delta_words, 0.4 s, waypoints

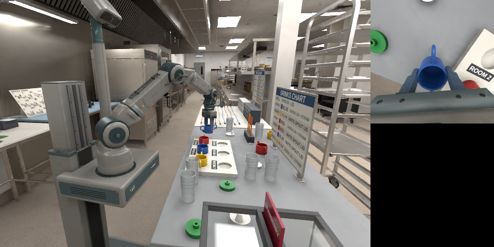R 152 346 1185, -1 100 1, 41 1 -91, 56. Base. Camera 422, 0 26 97, 100 0 0

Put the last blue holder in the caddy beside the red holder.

R right 32 up 30 near 72 ccw 36 close 4 B500500500
